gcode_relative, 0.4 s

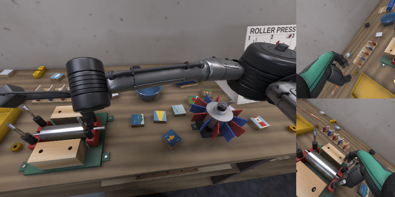R 402 129 89, -2 19 -98, 98 22 2, 62, tips 15 9 125, 24 85 125, 6 88 125, -10 41 63, -22 39 57. L 498 448 242, -1 0 -100, -90 43 1, 28, tips 15 -26 124, 24 -68 125, 6 -69 126, -10 -40 66, -21 -39 60. Base. Head -7 36. Camera 163 -10 390, 69 -10 -72, -12 -99 2

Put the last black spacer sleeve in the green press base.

T1 G91 G1 X0.0 Y0.0 Z0.0 A0.0 B0.0 C0.0 S96.0
T1 M100 (thumb) 0.4 -17.2 -3.0
T1 M100 (index) 0.1 11.7 0.2
T1 M100 (middle) 0.3 9.9 0.3
T1 M100 (ring) 0.1 0.1 0.9
T1 M100 (little) 0.1 -0.4 1.3
T2 G91 G1 X0.0 Y0.0 Z0.0 A0.0 B0.0 C0.0 S28.6
